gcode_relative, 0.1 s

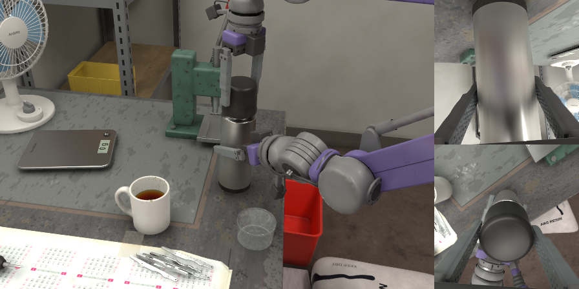R 574 -358 991, 0 0 -100, -60 -80 0, 73. L 580 -364 859, 60 -68 -42, 75 66 0, 74. Camera 481 435 1398, 14 -82 -56, -98 -19 3

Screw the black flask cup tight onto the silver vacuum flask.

T1 G91 G1 X0.7 Y0.0 Z-0.2 A-0.1 B-0.1 C-10.8 S62.8
T2 G91 G1 X-0.2 Y-0.3 Z0.0 A-0.1 B0.5 C1.2 S63.6
